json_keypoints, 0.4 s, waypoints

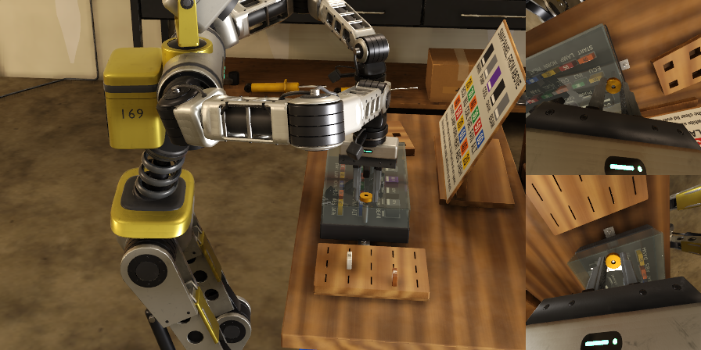R 396 -159 100, 0 0 -100, -97 23 0, 25. L 433 121 101, 0 0 -100, 65 76 0, 25. Base. Camera 160 -1653 913, 2 89 -46, 100 -2 0
{"right": {"points": [395.4, -159.0, 220.0, 417.7, -164.3, 100.1, 374.0, -154.0, 99.9]}, "left": {"points": [433.2, 120.7, 220.6, 447.9, 137.6, 100.6, 418.5, 103.7, 100.6]}, "base": [0.0, 0.0, 0.000]}

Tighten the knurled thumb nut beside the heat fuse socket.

{"right": {"points": [395.9, -159.2, 220.1, 401.2, -167.7, 100.1, 390.8, -150.7, 100.1]}, "left": {"points": [433.8, 119.8, 220.6, 443.7, 119.8, 100.6, 423.7, 119.8, 100.7]}}
